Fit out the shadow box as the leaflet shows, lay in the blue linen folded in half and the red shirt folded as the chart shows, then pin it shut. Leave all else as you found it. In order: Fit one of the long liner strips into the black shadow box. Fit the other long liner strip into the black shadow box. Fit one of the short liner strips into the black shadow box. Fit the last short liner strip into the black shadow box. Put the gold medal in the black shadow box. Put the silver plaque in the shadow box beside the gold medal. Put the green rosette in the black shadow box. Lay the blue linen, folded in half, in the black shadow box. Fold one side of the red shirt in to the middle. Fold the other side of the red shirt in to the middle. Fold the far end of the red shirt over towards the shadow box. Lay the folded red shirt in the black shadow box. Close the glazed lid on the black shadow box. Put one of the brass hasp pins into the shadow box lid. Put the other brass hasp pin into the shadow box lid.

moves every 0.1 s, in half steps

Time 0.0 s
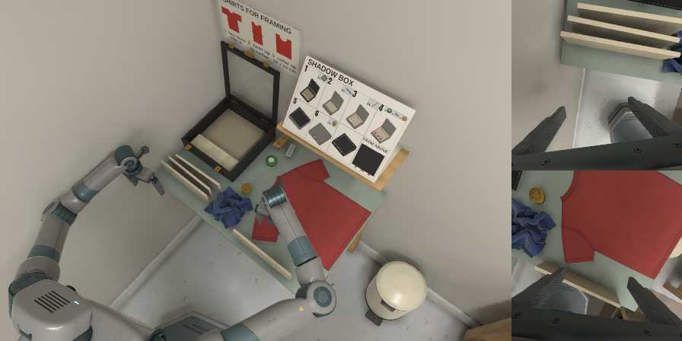C560 R490846378500600500592500461128e517791298 L349856432500600500592500462128e283810383

R499498498 L499498498
B504499495
B512498481
B524496464
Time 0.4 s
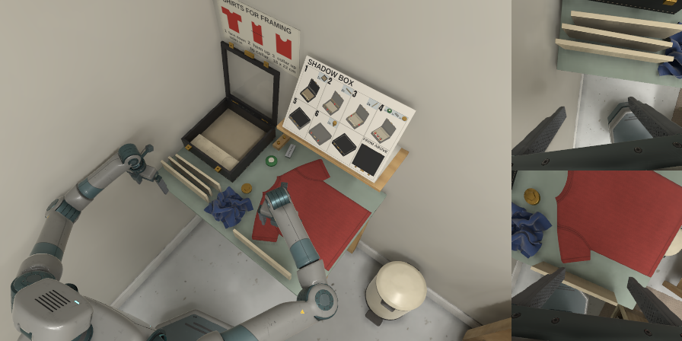C560 R495845375500600500591500458128e519791296 L356855435501600500591499458128e287810386

B534494449
B541492440
B544491437
B542491439
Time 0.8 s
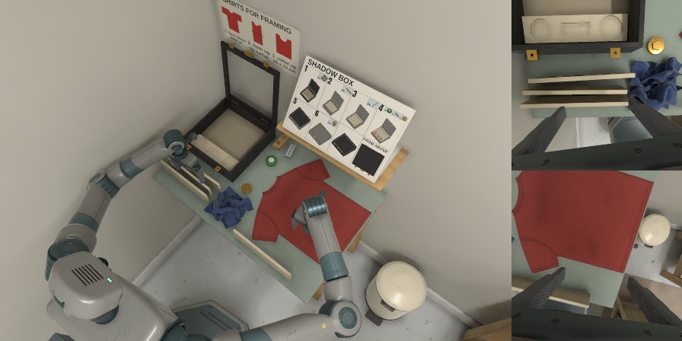C560 R526846366500600500582500443128e533791284 L400856449500600499582500443128e320810412

B535493447
B525495461
B513497478
hold
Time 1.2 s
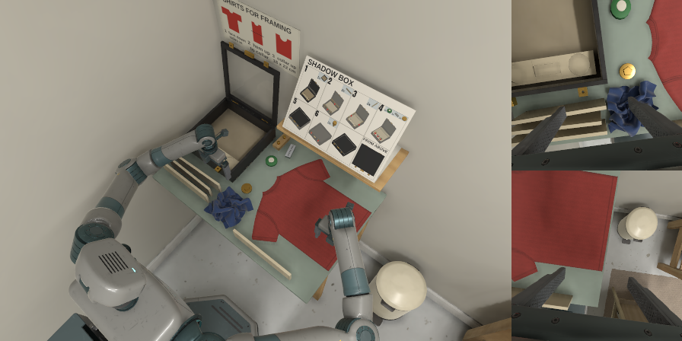C560 R541846357499600500576501435128e542791272 L424856452499600500576500435128e345810426

hold
hold
hold
hold
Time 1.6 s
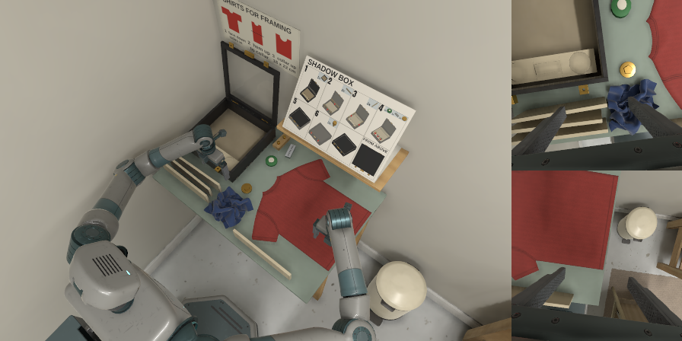C560 R540846357500600500576500435128e541791272 L423856452500600500576500435128e345810425

hold
hold
hold
hold
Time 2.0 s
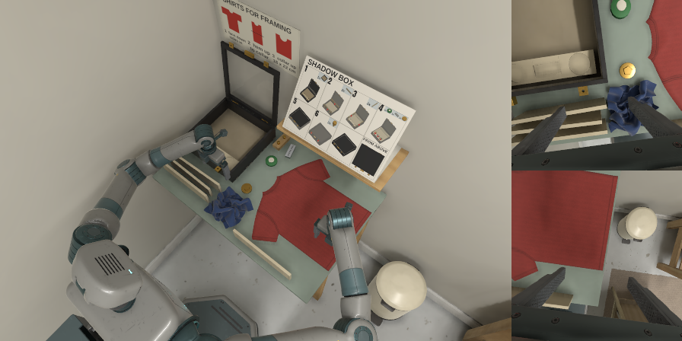C560 R540846357500600500576500435128e542791272 L423855452500600500576500435128e345810425

hold
hold
hold
R485476523508500493500 L505482507503500497500e502482510
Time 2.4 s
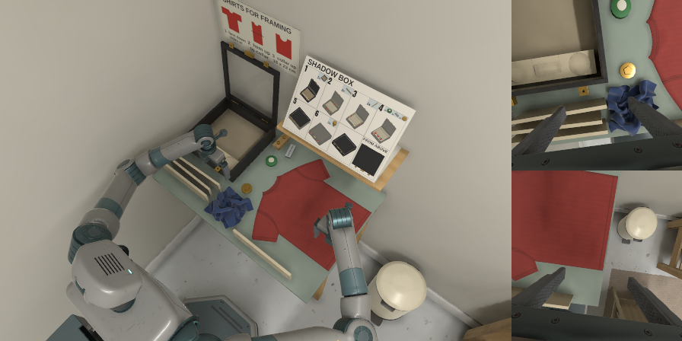C560 R540846357500600500576500435128e542791272 L423856452500600500576500435128e345810425

R470454550517500487500 L509466514507500495500e499464520
R458436569521500483500 L512452521508500493500e497450527
R457432574523500481500 L513450523508500493500e497446527
R456432576523500481500 L516450524508500493500e497444527
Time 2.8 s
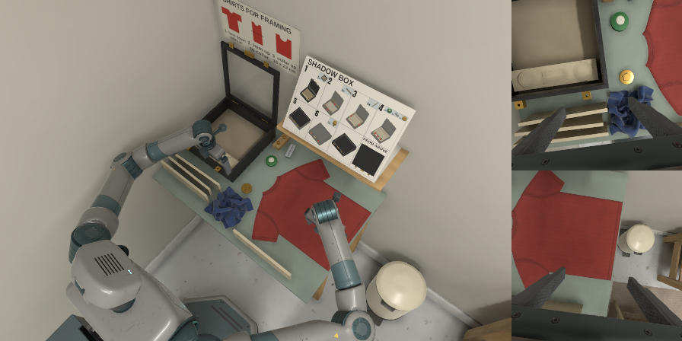C560 R534836369510599512576500435128e541789278 L426848455504600504576500435128e344803429

R457432574523500481500 L516450524508500493500e498446524
R457432574523498481500 L516450524508498493500e503458518
R457430574523498481500 L515450522508498493500
R456430575523500481500 L515452522508500493500
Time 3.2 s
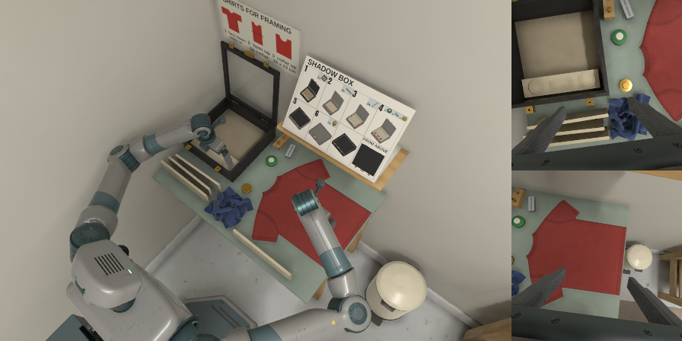C560 R527824382522594525576500435128e539786287 L429840460508599509577500436128e344795433

R456430575523500483500 L515450522510500492500
R457430574523500483500 L515450522510500492500
R457430572523498483500 L517450521510500492500
R457430572524498480500e480462561 L517450521508500493500
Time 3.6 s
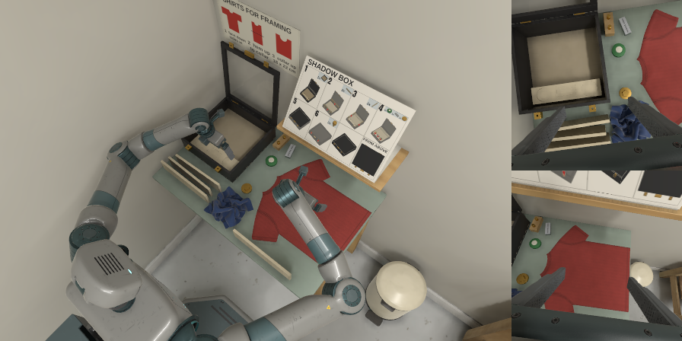C560 R519812396532587538576500435128e536782298 L432832464512598514576500435128e344792434

R457430572524500480500e482452558 L517450521509500495500
R457428572524500480500e478454560 L515450522509498495500
R457428572523500483500e472460562 L515450522509500495500
R457428572523498483500e474450557 L517450521508500493500
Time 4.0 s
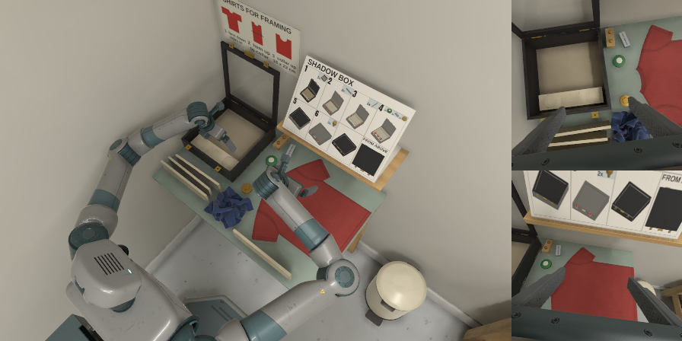C560 R512800409541577549576500435128e532774309 L434823469516597519577500436128e346788435

R457428572523498481500e471444558 L517450521510500492500
R456426570523498481500e468442557 L517450521510500492500
R458432565521500481500e469434553 L516452520508500493500
R472450545517500487500e479450534 L511466513
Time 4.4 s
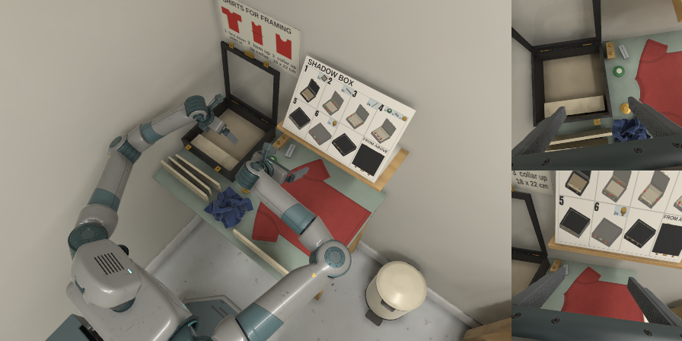C560 R504788422549564558577499436128e527764319 L437815473520595524577500436128e348785436

R486474520e490474514
Re497496503 L504490499502500499500
L502496495
hold
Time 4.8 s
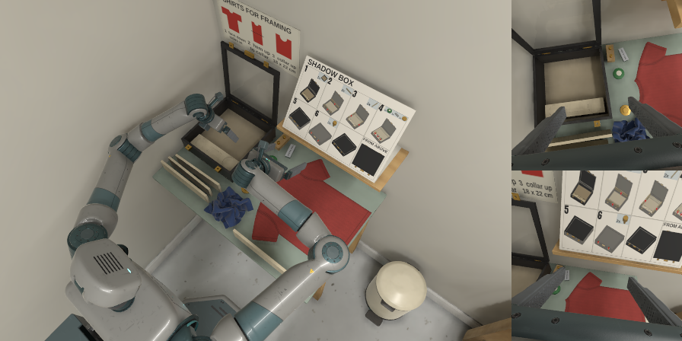C560 R504786423550562560577500436128e526760321 L438814473521595524577500436128e348783436

hold
hold
R499496496 L499496496
hold
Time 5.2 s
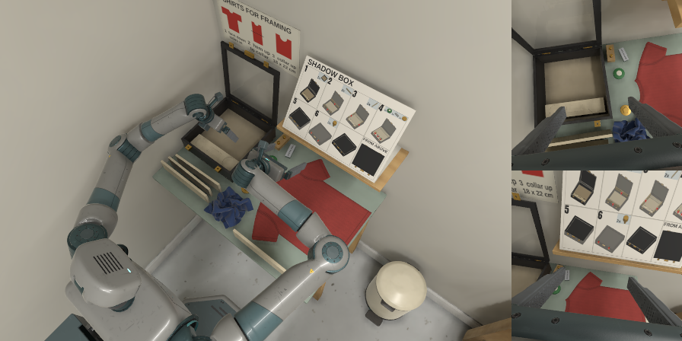C560 R503786424550562560577500436128e526760321 L438814473521595524577500436128e348783436

L500496494
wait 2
R500498496
hold
R509478490507500495500
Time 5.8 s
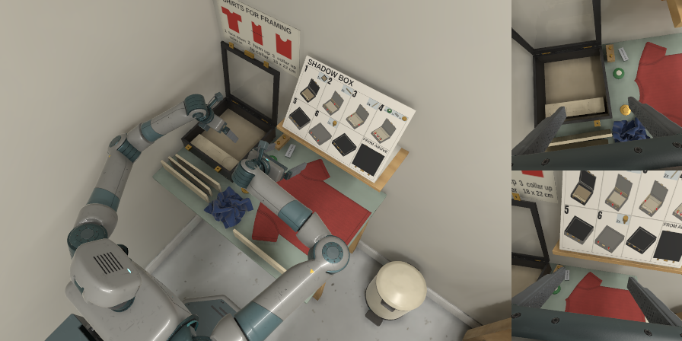C560 R504786423550562560577500436128e526760321 L438814473521595524577500436128e348783436

R524446480517500487500
R538414471526500479500
R547398465529500476500
R549394464531500473500
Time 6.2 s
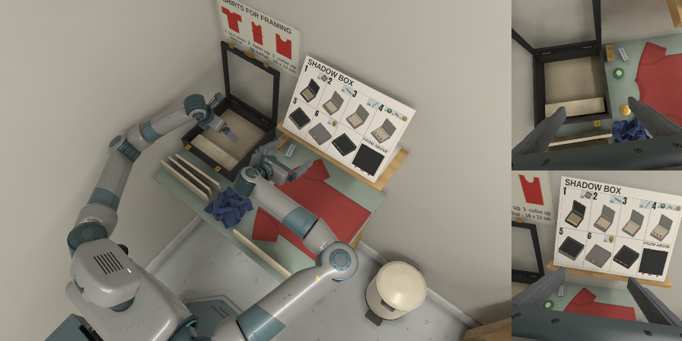C560 R510772419557546568577500436128e530756315 L438814473521595524577500436128e348783436

R549394464531500473500
R547394465532500473500e531484447
R546394463533500475500
R537412469526500479500
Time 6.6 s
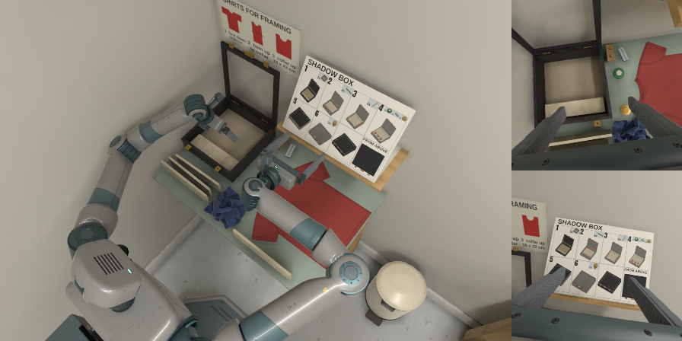C560 R518754413562523575577500436128e536751306 L438814473521595524577500436128e348784436

R522446479517500487500
hold
hold
hold
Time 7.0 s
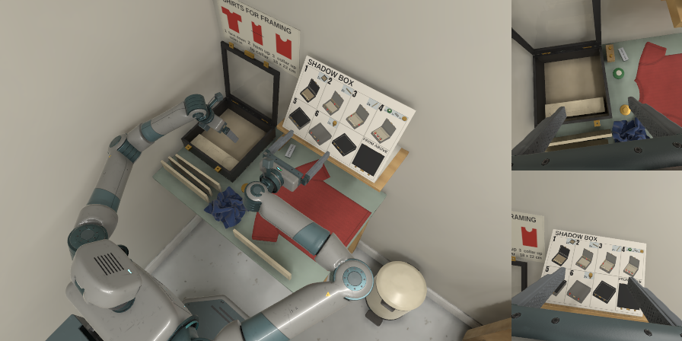C560 R520750412563517576577500436128e538750302 L438814473521595524577500436128e348784436

R505522468490500508500 L509502467501512502494
R511546438482500515500 L519506433500526506487
R517562414476500520500 L527512406499536509500
R517566410474500523500 L528512399500538511494e520500501
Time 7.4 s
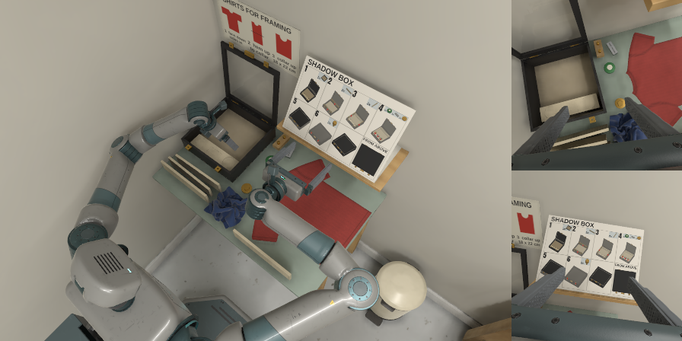C560 R522757402561530574577500436128e541751296 L441815462521595521566502425109e349785436

R517568410472502523500 L527514402499538509500e518498502
R514568413472500523500 L526514405499540509493e519490504
R512568414470500522500 L524514405497540510500e524494502
R512566412472500521500 L525514403497540510494e529488502
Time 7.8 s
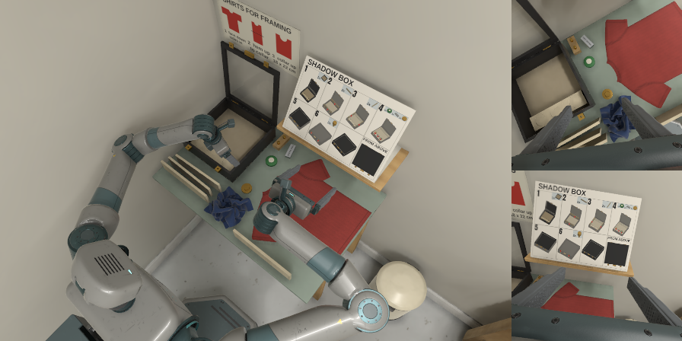C560 R524770387555550567577500436128e545753284 L445818446520597517546506411096e352784436

R513566410472500521500 L525514403497540510500e532494501
R513566410472500523500 L525514403499540509494e537488501
R513564410471500524500 L523514403497538510500e540494500
R511564410471502524500 L526512405499538509493e545488500
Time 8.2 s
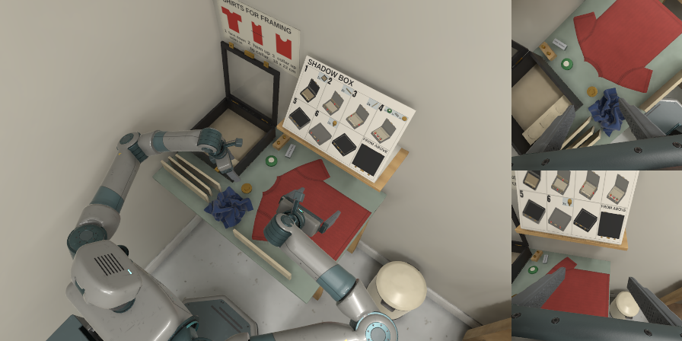C560 R527781372547567557577500436128e548754271 L450821429518598511524507403083e358782437

R511564410472502523500 L524514405497538510500e551490498
R511564410472500521500 L524514405497540510494e551486498
R511564410472500521500 L524514405497540510500e556488496
R510564408472500523500 L524514405499540509493e561492492
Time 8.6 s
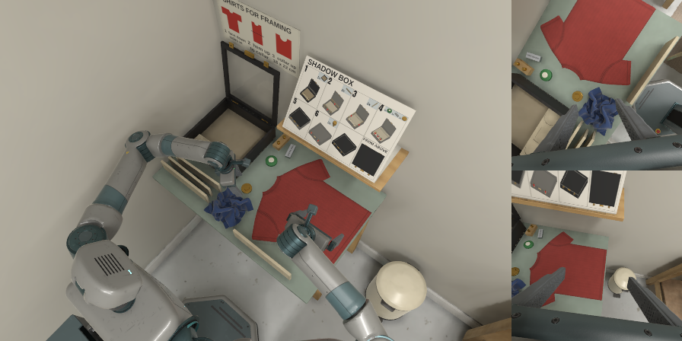C560 R529793356537581545577500436128e549756259 L454824413514599507499507400070e366780436

R510562408472500523500 L524514405499538509500e562480494
R510562408472500523500 L524512405499538509494e567480490
R508562409472500521500 L522514406497538510500e568484487
R508562409472500521500 L522514406497540510494e573502479
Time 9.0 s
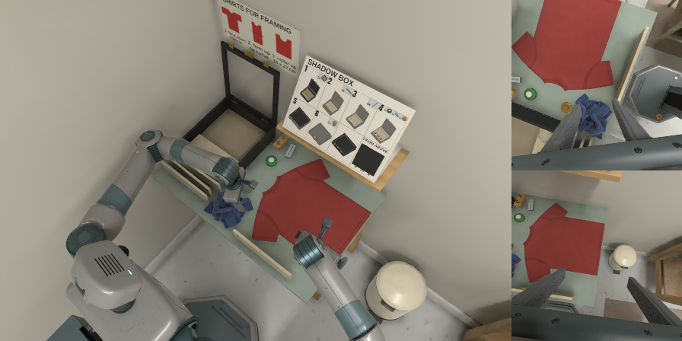C560 R531804340525592530577500436128e548759246 L459827396509599504476506403058e378777434

R508560409472500521500 L520514407497540510500e574506476
R508560409471500524500 L523514408499540509493e576504473
R508558409472500523500 L523514408499538509500e576480475
R508558409472500521500 L523512408498538507494e579476470
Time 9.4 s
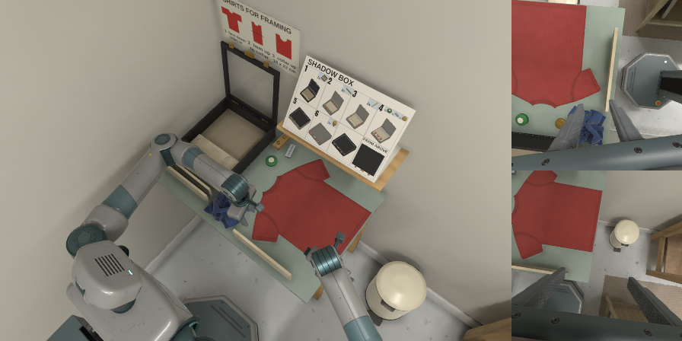C560 R533815324511598515577501436128e547761235 L463829380504600502453503412045e391776430

R508558407472500521500 L520512407499538509500e579486466
R506554414474502521500 L519512414498536507500e572496464
R501536442482502515500 L511510440498526505500e550504473
R499516470 L504504471
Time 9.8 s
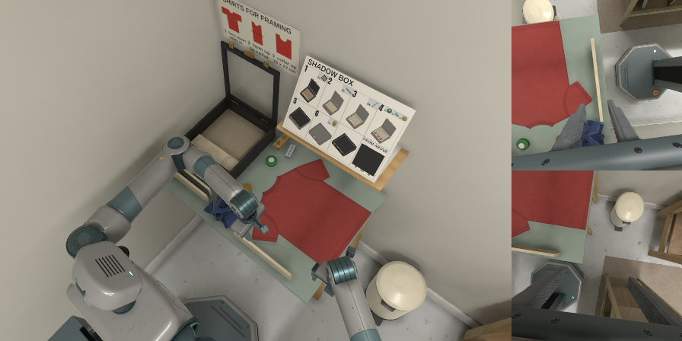C560 R534824311500600501577501436128e545763227 L466832366500600501437500423045e404774424

R497502493496500501500
hold
L496498501500500500500
hold
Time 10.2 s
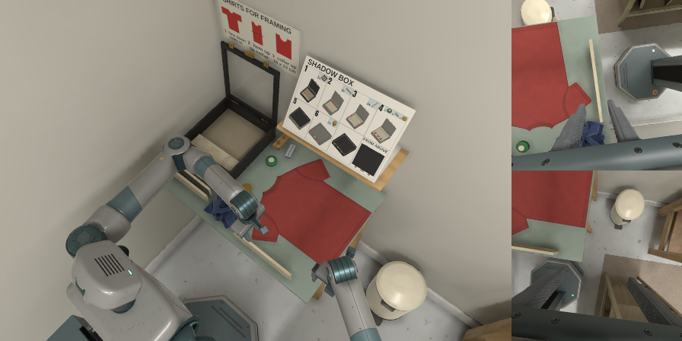C560 R534824311500600500577500436128e545763227 L466832366500600500436500423045e404774424

hold
L502526495500500500497
L505556492500500500495
L507578489
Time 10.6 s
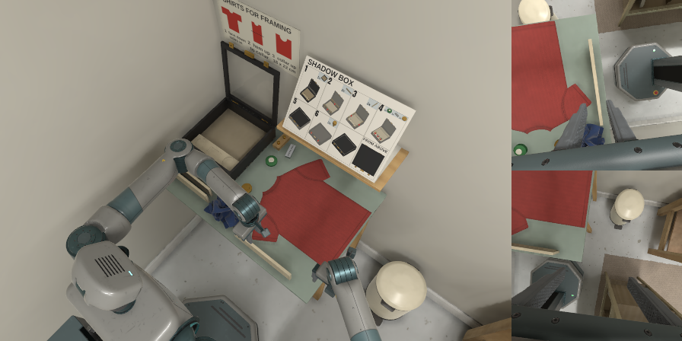C560 R534824311500600500577500436128e545763227 L467838365500600500436500423040e405777423

L508582488
L508582486
L510582486499502498495
L510582488
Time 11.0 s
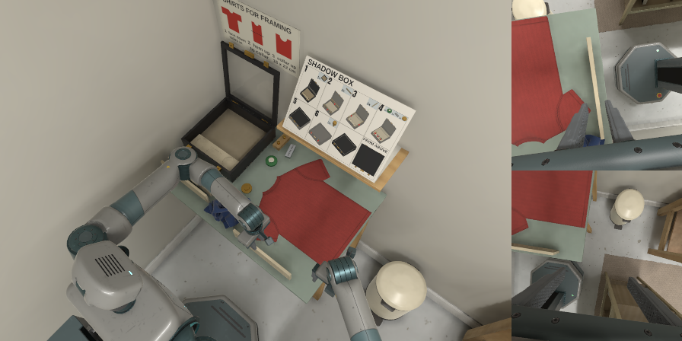C560 R534824311500600500577500436128e545763227 L469852363500600500436500423035e406786420

L508582488
L505582492
L503582492
L500584496
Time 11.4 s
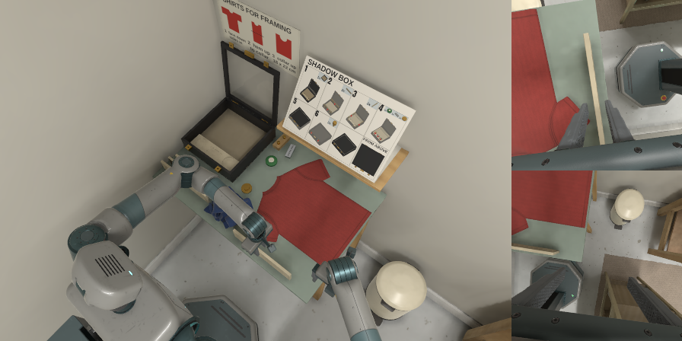C560 R534824311500600500577500436128e545763227 L471867362500600500435500424035e406795416

L499578498
L497554499
L497526499
hold
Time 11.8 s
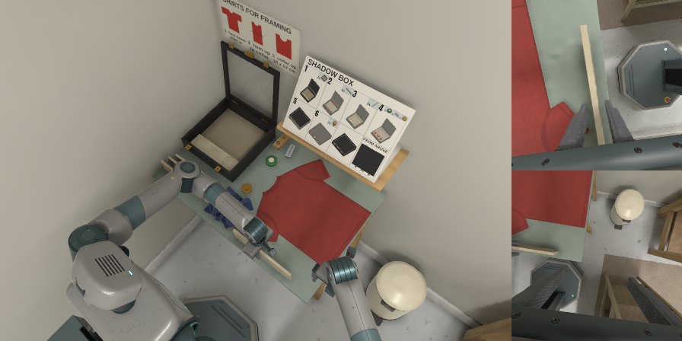C560 R534824311500600500577500436128e545763227 L471876361500600500435500424035e404801414

hold
L498498501
L498498501500500500465
hold
hold
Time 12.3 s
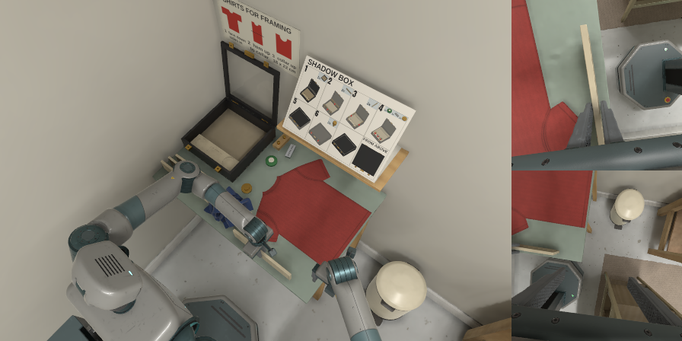C560 R534824311500600500577500436128e545763227 L471876362500600500435500424011e404801414

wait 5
L496498501
hold
hold
L497460499
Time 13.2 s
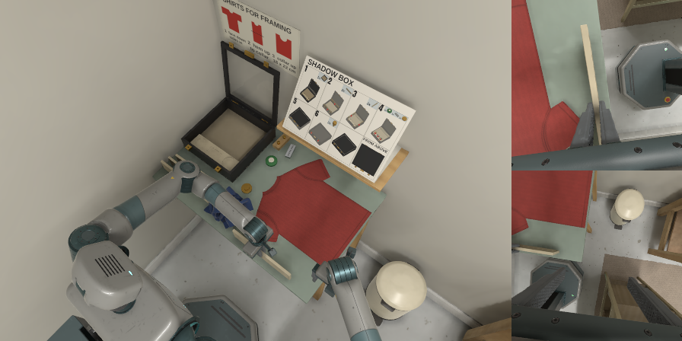C560 R534824311500600500577500436128e545763227 L471876362500600500435500424011e404801414

L496420500e512454515
L494392502
L488392507
L471410520
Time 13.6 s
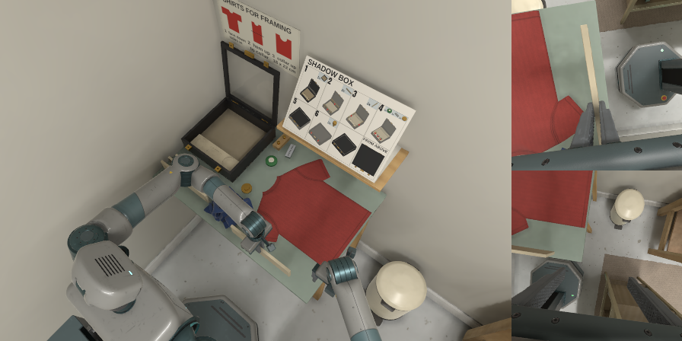C560 R534824311500600500577500436128e545763227 L470861362500600500435500424011e405792418

L451428534
L430448548
L417460557
L410468562
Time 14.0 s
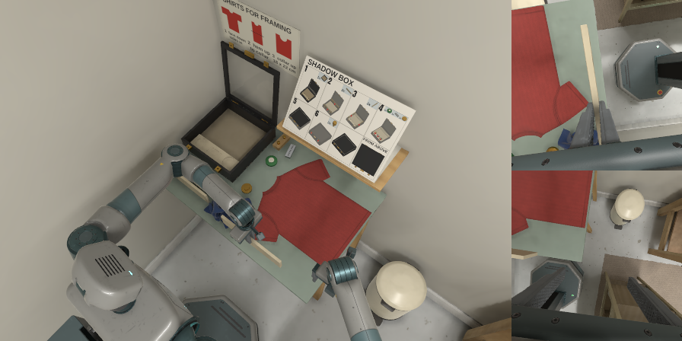C560 R534824311500600500577500436128e545763227 L460851370500600500435500424011e396786425

L408470563
L408468563
L408468563
L408468563
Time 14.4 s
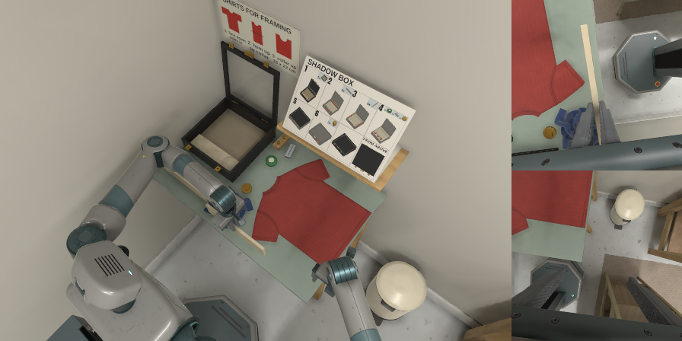C560 R534824311500600500577500436128e545763227 L445846381501600500435500424011e378782433

L408470563
L408470563e389464523
L408470563
L408470563
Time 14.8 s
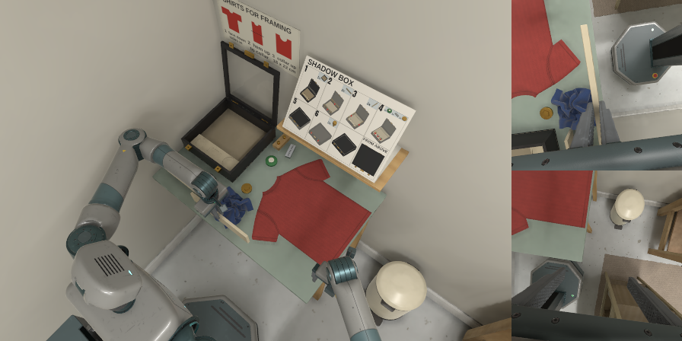C560 R534824311500600500577500436128e545763226 L429841392500600500435500424011e357776438

L408470563
L406468563
L409468565
L408468563
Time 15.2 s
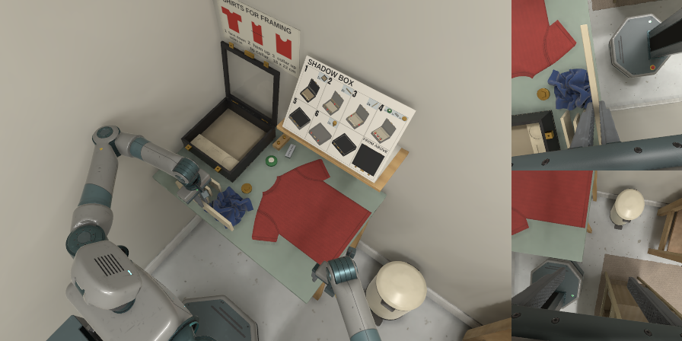C560 R534824311500600500577500436128e545763226 L413835404500600500435500424011e335771438

L408470563
R497498499 L408470563
L414472561
L439478542
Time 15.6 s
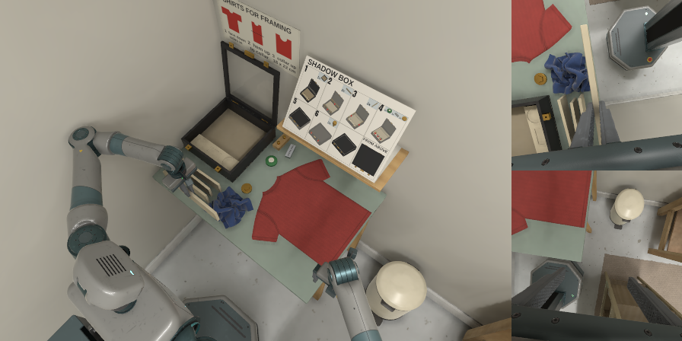C560 R536825310499600500576501435128e545763226 L402831413500600500435500424011e317766434

L501504485499502498500 B500500501
hold
R495498504 L504506494497502499500
hold
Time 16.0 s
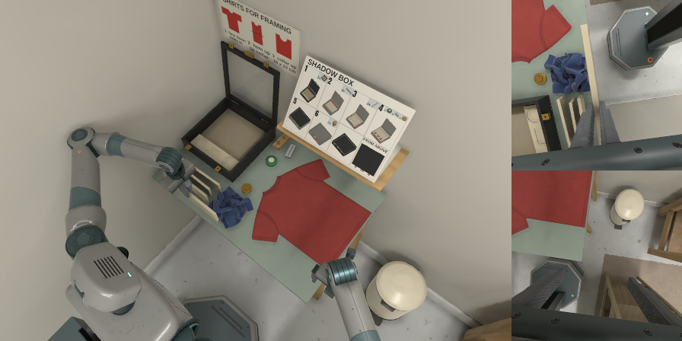C560 R534824310500600500577500436128e545763227 L401831411500600500434500424011e319767435

hold
L501498497500500500500 B500500500
L505498492
L508498488
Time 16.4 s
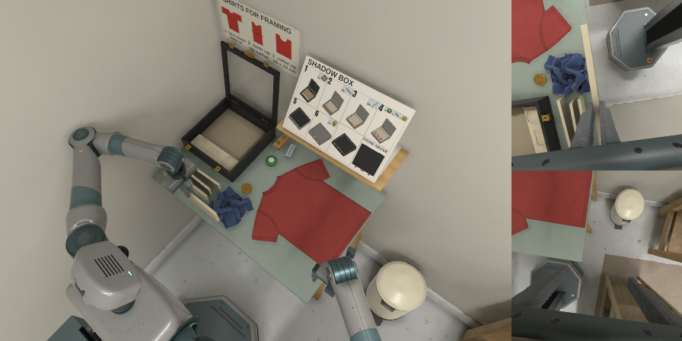C560 R534824311500600500577500436128e545763227 L402832411500600499434499425011e320767435

L510498488
hold
hold
hold
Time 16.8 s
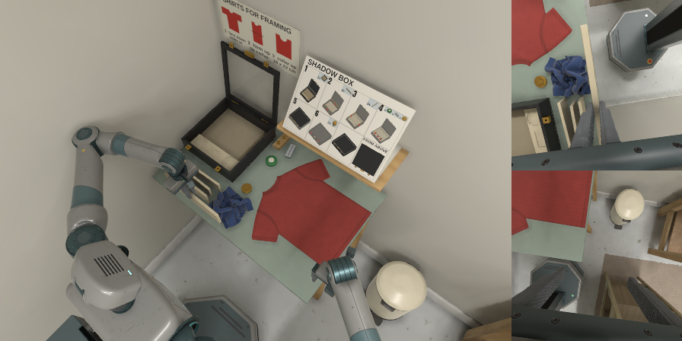C560 R534824311500600500577500436128e545763227 L404832410500600499434499425011e322768436

hold
B502499500
B508497500
B517494501
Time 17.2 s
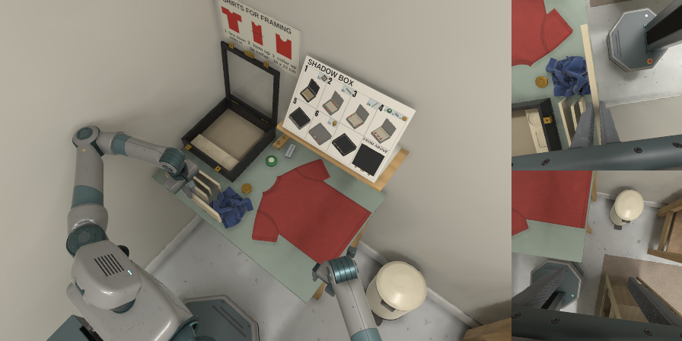C560 R535824311500600500576500436128e546763227 L405831411501600499434500425011e323768436

B528490501
B537485501
B544482501
B549481502
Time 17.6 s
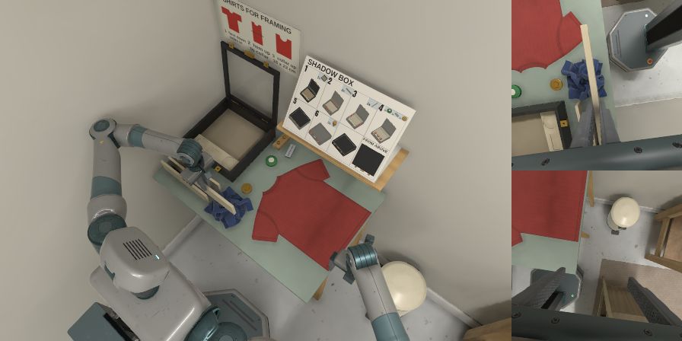C560 R552824321500600500577500436128e560763236 L421832420500600499435499424011e337768443

B553480502
B553480502
B551480502
B548482502
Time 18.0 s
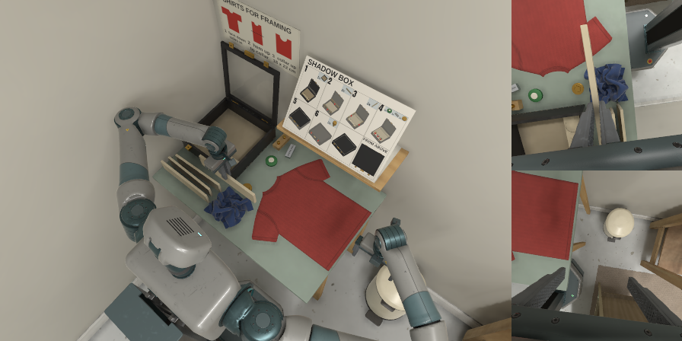C560 R573824334500600500577500436128e582763248 L441832432500600499435499424011e357768455

B542484501
B535487501
B526490501
B516493501
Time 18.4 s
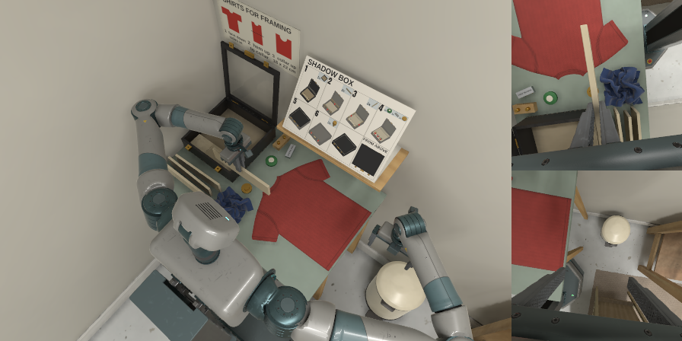C560 R586825341499600500577500437128e597763256 L454832439500600499435499424011e371768463

hold
hold
hold
hold
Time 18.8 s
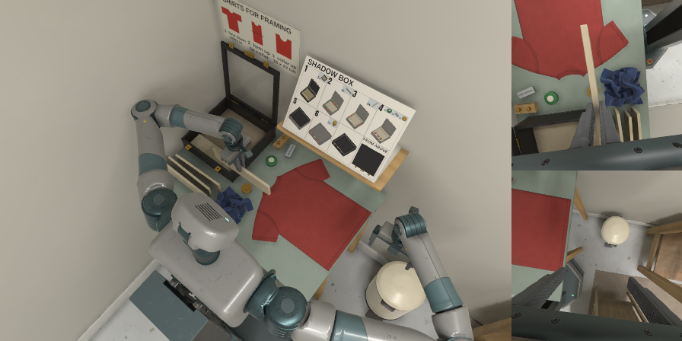C560 R585824341500600500577500437128e598763257 L454831438501600499435500424011e372768463

hold
hold
hold
hold
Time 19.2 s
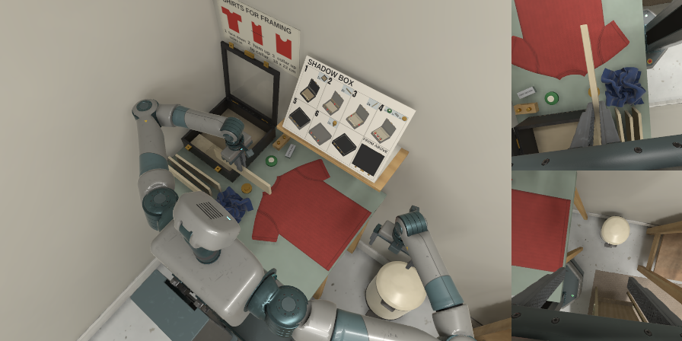C560 R586824342500600500577500437128e598763258 L455832439500600499435499424011e373768463

hold
hold
hold
hold
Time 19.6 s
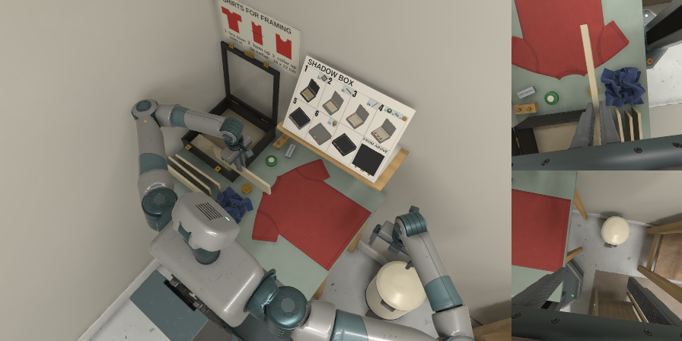C560 R586824341500600500577500437128e598763257 L454832439500600499435499424011e373768463

B501499500
B507492500
B516480500
B522472500
